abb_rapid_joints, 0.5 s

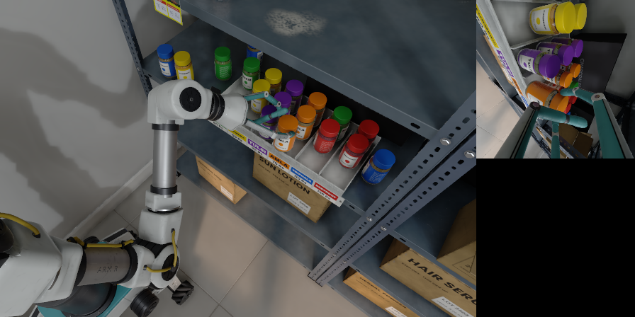R joints 23 11 -24 117 -26 -97 62, 645 -285 921, 68 -43 -59, 34 -53 78, 65, tips 0 54 154, 16 9 200, -39 22 200. Torso joints 317. Base. Camera 183 -520 1573, 40 33 -85, 63 -77 0
MoveAbsJ [23.3,11.1,-24.3,116.9,-25.8,-97.0,61.6], vmax, fine, tool0;
g_MoveTo 65.3;
Set_thumb [0.0,53.6,154.0];
Set_index [15.9,8.7,200.2];
Set_middle [-39.4,22.4,199.9];
Set_torso [316.5];
Set_base [0.0,0.0,0.0];

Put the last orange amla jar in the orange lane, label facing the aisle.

MoveAbsJ [27.8,6.7,-25.2,100.6,-33.3,-94.8,72.6], vmax, fine, tool0;
g_MoveTo 50.2;
Set_thumb [0.0,53.7,153.9];
Set_index [2.5,9.5,196.7];
Set_middle [-25.4,18.4,198.1];
Set_base [0.2,0.0,0.0];
